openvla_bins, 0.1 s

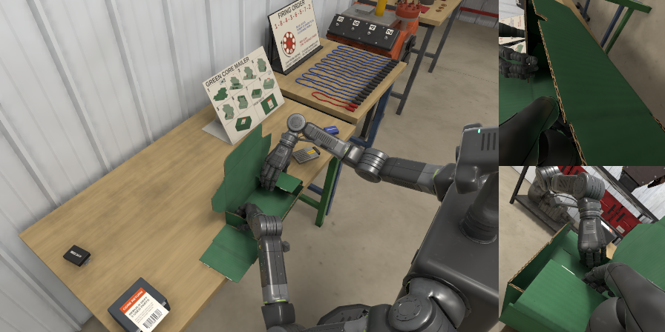R 103 56 1247, -12 82 56, -54 41 -73, 87, tips 15 -6 124, 22 97 126, 4 96 126, -13 100 121, -28 97 106. L -29 205 1170, -65 41 64, -34 59 -73, 0, tips 14 -38 124, 21 -50 125, 4 -50 125, -12 -49 120, -27 -48 109. Base. Camera 1796, 0 -71 -71

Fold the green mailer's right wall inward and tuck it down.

128 125 126 117 123 133 231 128 128 128 128 128 128 128 128 128 128 128 128 128 128 128 128 128 128 128 128 128 0 128 128 128 128 128 128 128 129 128 128 128 128 128 128 128 128 128 128
